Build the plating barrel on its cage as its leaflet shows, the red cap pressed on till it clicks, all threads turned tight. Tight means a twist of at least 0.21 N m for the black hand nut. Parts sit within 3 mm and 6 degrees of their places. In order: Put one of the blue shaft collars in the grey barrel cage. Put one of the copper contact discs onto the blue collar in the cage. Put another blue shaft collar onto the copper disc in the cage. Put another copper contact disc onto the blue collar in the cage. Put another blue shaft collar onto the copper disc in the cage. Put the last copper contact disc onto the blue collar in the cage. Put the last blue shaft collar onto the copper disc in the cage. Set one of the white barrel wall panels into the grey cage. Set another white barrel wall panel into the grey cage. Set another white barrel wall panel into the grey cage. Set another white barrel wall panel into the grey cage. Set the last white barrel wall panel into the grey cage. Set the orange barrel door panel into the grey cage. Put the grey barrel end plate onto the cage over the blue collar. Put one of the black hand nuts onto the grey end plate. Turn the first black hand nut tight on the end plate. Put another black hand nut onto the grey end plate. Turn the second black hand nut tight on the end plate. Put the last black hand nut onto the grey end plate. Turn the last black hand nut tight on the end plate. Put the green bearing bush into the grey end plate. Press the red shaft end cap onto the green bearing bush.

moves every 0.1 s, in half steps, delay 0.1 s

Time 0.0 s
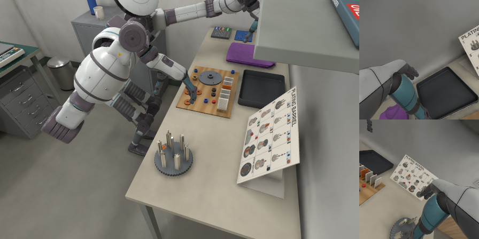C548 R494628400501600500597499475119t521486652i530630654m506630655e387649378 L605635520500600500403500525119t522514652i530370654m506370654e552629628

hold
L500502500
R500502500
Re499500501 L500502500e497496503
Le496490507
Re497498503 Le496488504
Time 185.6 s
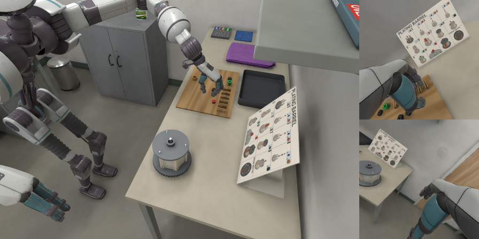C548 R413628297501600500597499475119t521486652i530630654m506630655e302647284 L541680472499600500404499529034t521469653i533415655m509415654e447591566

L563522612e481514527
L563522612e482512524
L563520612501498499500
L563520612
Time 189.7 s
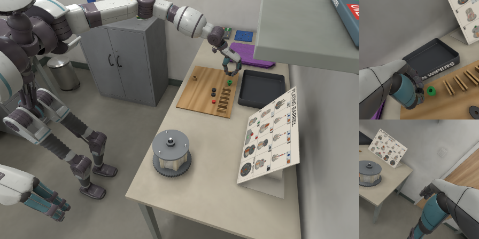C548 R413628297501600500597499475119t521486652i530630654m506630655e302647284 L575688524501600500401501511015t521459653i535425654m508422655e447600567

L457486408500466500500e500496500
L452484398500462500500e510488484
L447482387500458500500e521480468
L444482381500456500500e533482451
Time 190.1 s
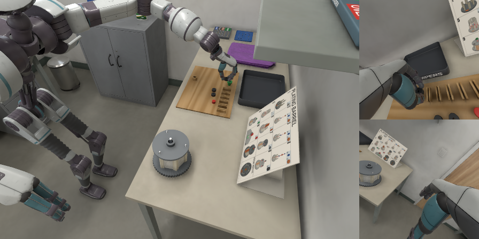C548 R413628297501600500597499475119t521486652i530630654m506630655e302647284 L564685502502600499402502482015t521459653i535425654m508422655e448598564

L444484381501456501500e537488441
L445484382501456501500e543486427
L444486384500456503500e546488415
L445482382501458501500e544490408
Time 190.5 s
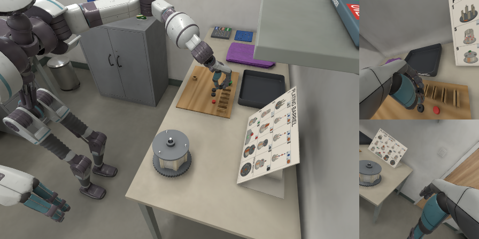C548 R413628297501600500597499475119t521486652i530630654m506630655e302647284 L553681477503600499413502451015t521459653i535425654m508422655e456595551

L443484382503458503500e544492397
L443486382503456503500e543496387
L444484381503456503500e537486379
L444484381501456504500e532484373
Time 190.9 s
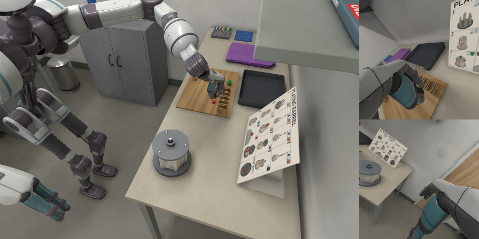C548 R413628297501600500597499475119t521486652i530630654m506630655e302647284 L540678453503600501432502426015t521459653i535425654m508422655e465593528

L444482381500456503500t504468487m499518491e526494373
L443484382503456503500e519506371
L443486382503458503500e512498364
L444484381503458503500e499466354
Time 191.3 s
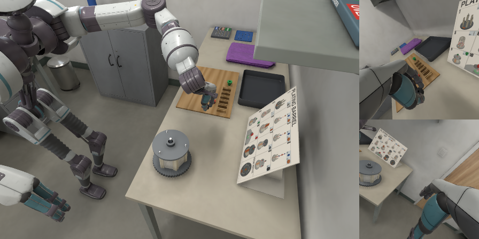C548 R413628297501600500597499475119t521486652i530630654m506630655e302646284 L529674428503600502459503409015t522459653i534425654m508422654e469592502

L441486381500456503500e491456346
L443480380500456503500e484480359
L443482382500456503500e481508364
L444484384500456503500e471504363
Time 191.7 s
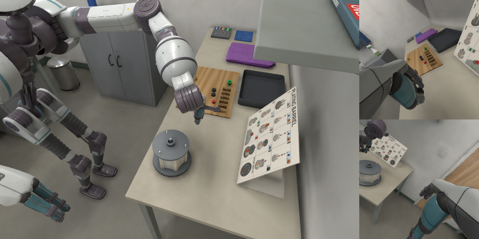C548 R413628297501600500597499475119t521486652i530630654m506630655e302647284 L516670403502600503491503400015t522459653i534425654m508422654e466588472

L444484384501458501500e465520371
L447484387501460501500e460530380
L452494404501466501500e457522391
L468506433500476500500e464510421
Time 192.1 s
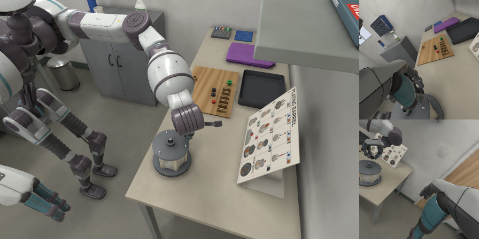C548 R413628297501600500597499475119t521486652i530630654m506630655e302647284 L505667379500600504521504402015t522459653i534425654m508422654e458591445

L480514463499486501500e478510455
L493510487e492508483
hold
hold
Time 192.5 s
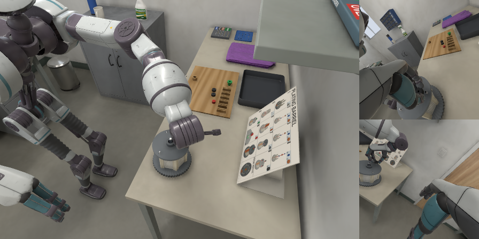C548 R413628297501600500597499475119t521486652i530630654m506630655e302647284 L503669374500600504527504404015t522459653i534425654m508422654e455593439

hold
hold
hold
hold
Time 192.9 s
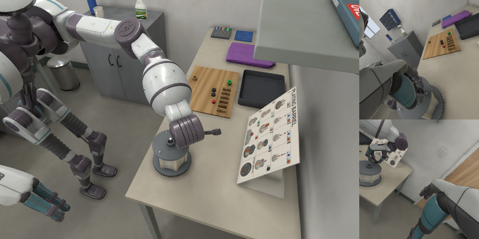C548 R413628297501600500597499475119t521486652i530630654m506630655e302647284 L503669374500600504527504404015t522459653i534425654m508422654e455593439

L501500501
L503500500
hold
hold
hold
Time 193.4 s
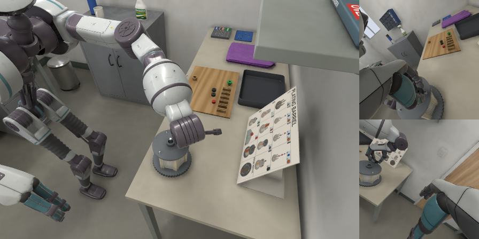C548 R413628297501600500597499475119t521486652i530630654m506630655e302647284 L503669374500600504527504404015t522459653i534425654m508422654e455593439

L507504504500500497500
L516506507499500496500e506510509
L516508507e506516509
L511508503
